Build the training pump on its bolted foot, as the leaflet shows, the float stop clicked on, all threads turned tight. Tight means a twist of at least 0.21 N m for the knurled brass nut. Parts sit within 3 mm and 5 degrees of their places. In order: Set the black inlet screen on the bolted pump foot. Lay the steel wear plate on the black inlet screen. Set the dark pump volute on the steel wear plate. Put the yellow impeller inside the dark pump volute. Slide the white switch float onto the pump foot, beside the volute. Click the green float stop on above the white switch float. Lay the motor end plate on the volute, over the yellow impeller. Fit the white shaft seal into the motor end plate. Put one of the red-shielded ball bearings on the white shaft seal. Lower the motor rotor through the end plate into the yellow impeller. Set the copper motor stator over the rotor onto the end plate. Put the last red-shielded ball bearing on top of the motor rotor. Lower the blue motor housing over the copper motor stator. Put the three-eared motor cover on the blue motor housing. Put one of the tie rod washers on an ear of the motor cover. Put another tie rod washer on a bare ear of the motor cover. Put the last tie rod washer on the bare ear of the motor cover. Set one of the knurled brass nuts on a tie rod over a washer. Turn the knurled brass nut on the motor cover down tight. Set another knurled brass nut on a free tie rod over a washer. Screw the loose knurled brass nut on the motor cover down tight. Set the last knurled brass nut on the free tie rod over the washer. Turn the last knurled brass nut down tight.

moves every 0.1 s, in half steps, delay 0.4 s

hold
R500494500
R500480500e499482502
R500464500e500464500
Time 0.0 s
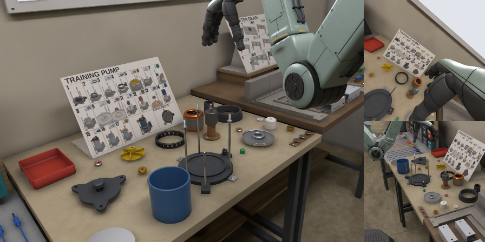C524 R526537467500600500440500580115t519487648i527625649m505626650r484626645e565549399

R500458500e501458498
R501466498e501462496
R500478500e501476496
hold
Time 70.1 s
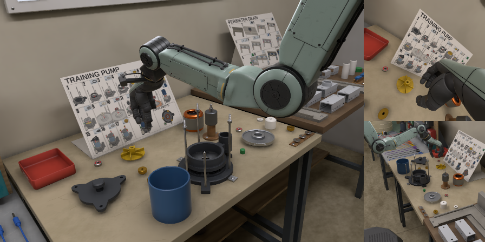C524 R460597468502600500449501586035t520529649i531582650m508583650r487548580e543546391

R492534504502496504500
R500518500502498501500
R501510498
R500506500
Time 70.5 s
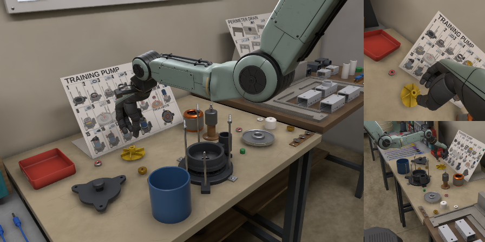C524 R449608473501600499435502576031t520531648i531581650m508582650r486548580e537541398

R500504500
R500502500
hold
hold
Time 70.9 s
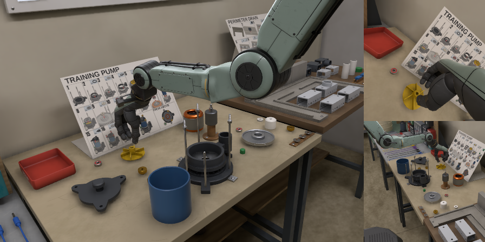C524 R449612473501600500434500575032t519531648i531582650m508582650r486548580e536541398

R501516498499500502500
R501530498
R501534498
R500530500
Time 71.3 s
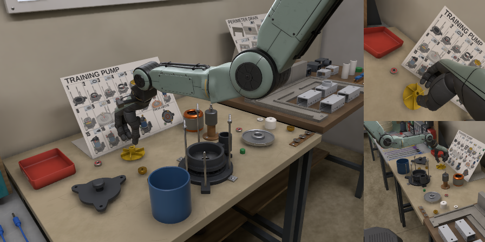C524 R448612473500600500434500575032t519531648i531582650m508582650r486548580e536541398

R500524500
R500516500
hold
hold
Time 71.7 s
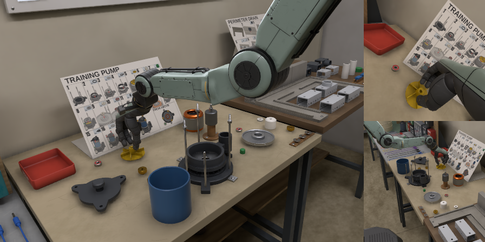C524 R449619473500600499434500575032t519531648i531582650m508581650r486548580e535540399

Rt500501500i500499500m500498500
Rt500504500i500496500m500495500
Rm500495500
Rt500504500i500495500m500495500
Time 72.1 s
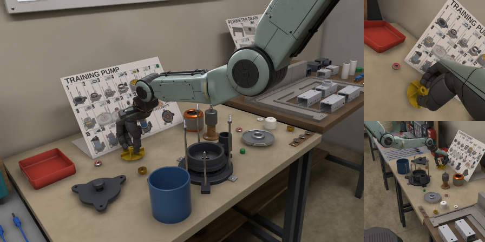C524 R448621473500600500434500575032t519530648i531581650m508581650r486548580e535540400

Rt500504500i500495500m500495500
Ri500495500m500500499
Rt500504500i500495500m500502500
Rt500498500i500495500
Ri500495500
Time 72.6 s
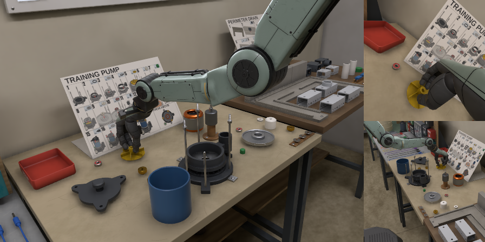C524 R448621473499600500434500575023t519534648i531577650m508576650r486548580e535540399

Rt501504499i499498499m500498499r500500499
Rt501508499i499499499m500497499r500500497
Ri499499499m500497499r500500496
R500498500t501507499i499496499m500497499
